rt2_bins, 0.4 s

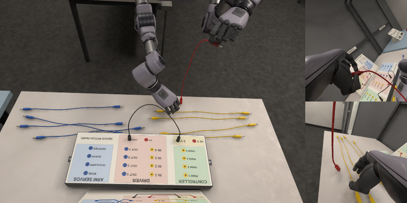R 698 -38 57, -19 23 -95, 65 76 5, 31, tips 15 24 124, 23 70 125, 5 70 125, -13 70 121, -33 71 110. L 709 65 409, 40 -35 -85, -69 50 -53, 0, tips 15 -35 108, 22 -55 109, 5 -45 63, -12 -43 55, -28 -40 51. Base. Camera 1286 -153 839, -61 3 -79, -1 100 4

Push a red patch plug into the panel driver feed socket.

0 118 155 120 155 106 159 173 128 128 128 128 128 128 128 128 128 128 128 128 128 128 128 128 128 130 128 128 128 254 128 128 128 128 128 128 128 128 128 128 128 128 128 128 128 128 128 128
